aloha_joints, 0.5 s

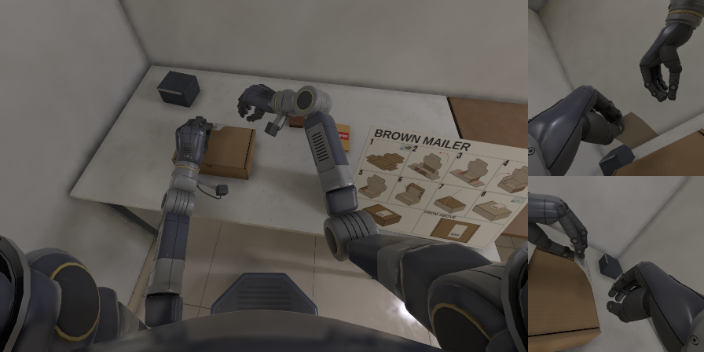R joints -11 35 -4 73 43 -59 -44, 601 56 169, 25 34 -91, 53 74 42, 5, tips 15 36 125, 21 56 125, 4 56 125, -13 58 122, -28 60 109. L joints 24 -9 -20 93 143 -21 -145, 550 167 171, 90 -12 -42, -42 6 -91, 0, tips 15 -41 124, 22 -51 126, 4 -52 125, -12 -48 121, -28 -49 110. Torso joints 617. Base. Head 0 60. Camera 99 0 681, 50 0 -87, 1 -100 0
[0.423, -0.159, -0.346, 1.630, 2.488, -0.365, -2.529, 0.00, 0.015, -0.041, 0.124, 0.022, -0.051, 0.126, 0.004, -0.052, 0.125, -0.012, -0.048, 0.121, -0.028, -0.049, 0.110, -0.200, 0.603, -0.065, 1.281, 0.743, -1.036, -0.773, 0.05, 0.015, 0.036, 0.125, 0.021, 0.056, 0.125, 0.004, 0.056, 0.125, -0.013, 0.058, 0.122, -0.028, 0.060, 0.109, 0.617, 0.000, 0.000, 0.000, 0.008, 1.051]

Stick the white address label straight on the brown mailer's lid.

[0.611, -0.180, -0.530, 1.537, 2.612, -0.439, -2.702, 0.00, 0.017, -0.049, 0.121, 0.021, -0.044, 0.123, 0.005, -0.049, 0.123, -0.012, -0.047, 0.121, -0.027, -0.049, 0.110, -0.201, 0.602, -0.065, 1.280, 0.743, -1.034, -0.773, 0.05, 0.015, 0.037, 0.124, 0.021, 0.057, 0.125, 0.004, 0.057, 0.125, -0.013, 0.058, 0.122, -0.028, 0.060, 0.109, 0.618, 0.000, 0.000, 0.000, 0.010, 1.050]
